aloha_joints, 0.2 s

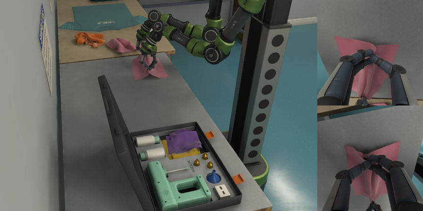R joints 25 -5 114 16 -73 156, 455 -367 62, -2 0 -100, -100 1 2, 0, tips 0 -4 141, 12 6 144, -12 -1 144. L joints -51 19 85 -30 -78 -130, 463 -165 62, -2 0 -100, 100 -1 -2, 0, tips 0 7 142, 12 -1 145, -12 -1 144. Torso joints 647. Base. Camera 757 1422 884, -18 -81 -56, -98 21 0
[-0.885, 0.325, 1.476, -0.520, -1.355, -2.270, 0.00, 0.000, 0.007, 0.142, 0.012, -0.001, 0.145, -0.012, -0.001, 0.144, 0.440, -0.091, 1.992, 0.277, -1.279, 2.721, 0.00, 0.000, -0.004, 0.141, 0.012, 0.006, 0.144, -0.012, -0.001, 0.144, 0.647, 0.000, 0.000, 0.000]

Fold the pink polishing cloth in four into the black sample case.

[-0.883, 0.331, 1.491, -0.516, -1.373, -2.282, 0.00, 0.000, -0.010, 0.133, 0.012, 0.015, 0.136, -0.012, 0.014, 0.136, 0.437, -0.080, 2.005, 0.273, -1.301, 2.730, 0.00, 0.000, 0.011, 0.133, 0.012, -0.008, 0.138, -0.012, -0.016, 0.135, 0.647, 0.000, 0.000, 0.000]
